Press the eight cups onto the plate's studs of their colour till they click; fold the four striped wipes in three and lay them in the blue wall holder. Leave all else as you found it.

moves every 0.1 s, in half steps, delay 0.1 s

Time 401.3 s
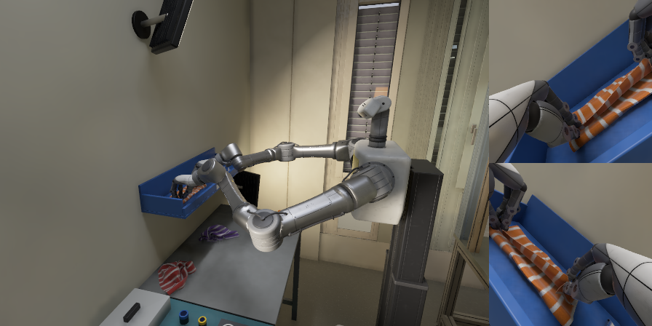C516 R440619572463593497408462493000t519555632i525568635m507558636r489557632e559592622 L428619524465593514587538467000t517457635i526447635m506447636r489448631e518610439

R506496500501500497500t497486501i499500499m500508498r500510500 L504496499497500499500t499503498i500489501m501487500r500489500
R508496499t496475502i500504500m500514499r500514500 L504494499t498514499i501483500m500484500r500477502
R508494499501500497500t495473503i500505501m500514500 L506492498497500497500t497517500i500481500m500484499r500483500
R509494497499500498500t497484501i500504501r500507500 L506494500t498512501i500489499m500490500r500491499
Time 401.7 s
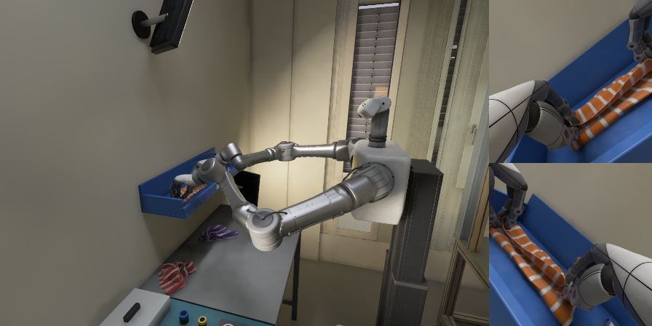C516 R440619572464593497407464493008t517543633i525569635m507565635r489566631e558591622 L428619523466593513587537467007t517460633i525438636m507437636r489436632e518609439

R509492497499500496500t499495500m500503500 L506494500499500496500m500495500
L504494501t500501500
R506496500501500497500t500501500m500499500
hold
